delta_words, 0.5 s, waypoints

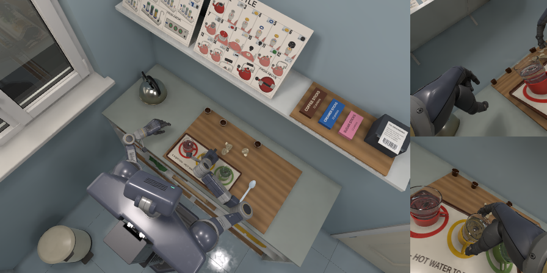R 89 1432 524, -9 98 17, 61 -8 79, 92, tips 15 -7 124, 23 100 126, 6 101 125, -10 40 66, -22 39 60. L -162 1395 701, 59 71 38, -60 71 -38, 32, tips 15 -14 125, 15 -79 126, 6 -44 74, -10 -40 66, -22 -39 60. Base. Camera 2347, 5 91 42, 100 -5 0

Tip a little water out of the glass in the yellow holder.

R right 0 tipaway 0 close 24t500513500i500489500m500487500r500500500l500500500 L up 1 near 1 tipaway 0 close 1i500499500m500500500r500500500l501500499 B500500500
